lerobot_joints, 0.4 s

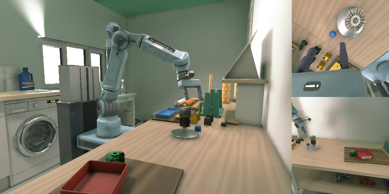R joints 26 17 39 104 -53 64 -124, 548 -8 988, 27 -26 -93, -68 -73 0, 68. Torso joints 387. Camera 748 -856 1091, -45 89 -12, 89 45 0
{"j1.pos": 26.3, "j2.pos": 16.6, "j3.pos": 39.5, "j4.pos": 104.5, "j5.pos": -53.0, "j6.pos": 63.6, "j7.pos": -124.2, "grip.pos": 94, "t1.pos": 387.1}

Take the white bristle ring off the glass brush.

{"j1.pos": 24.8, "j2.pos": 10.4, "j3.pos": 33.6, "j4.pos": 114.3, "j5.pos": -63.6, "j6.pos": 59.2, "j7.pos": -105.1, "grip.pos": 94, "t1.pos": 387.1}
